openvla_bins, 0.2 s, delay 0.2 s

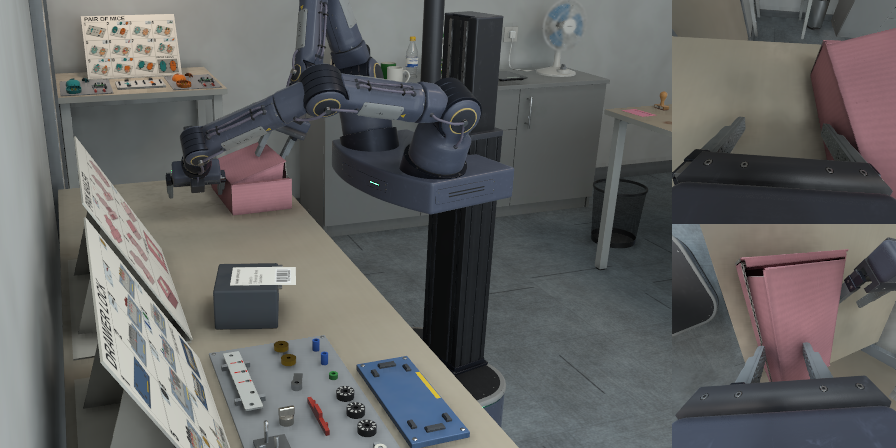R -168 -176 2004, -45 83 34, -85 -28 -44, 53. L -349 -82 1953, -17 41 89, 97 -9 23, 110. Base. Camera 659, 1 -93 -35

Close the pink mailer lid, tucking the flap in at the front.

128 131 130 128 136 102 122 128 128 128 128 128 128 255 128 128 128
